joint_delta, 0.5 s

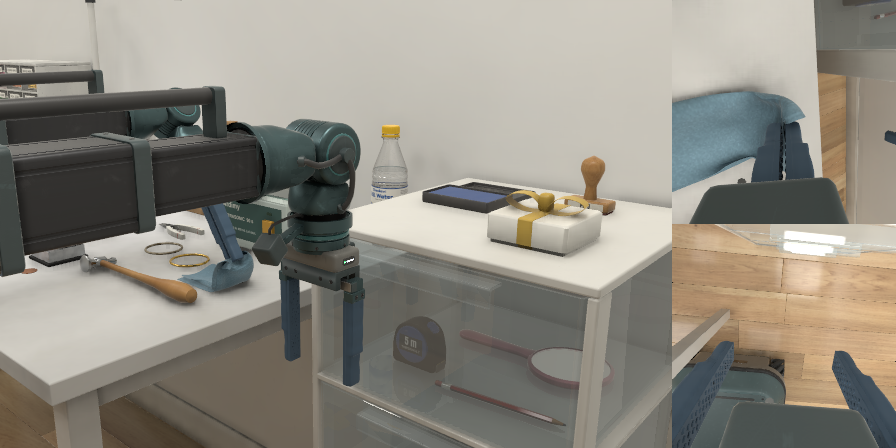R joints 2 87 96 0 -90 -2, 633 -195 761, 0 0 -100, 0 -100 0, 80. L joints 4 133 159 34 -93 -4, 740 86 802, -1 -56 -83, -2 -83 56, 2. Torso joints 511. Camera 120 -685 1112, 71 65 -26, 67 -74 0

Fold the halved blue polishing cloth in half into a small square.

L548504504521468465498
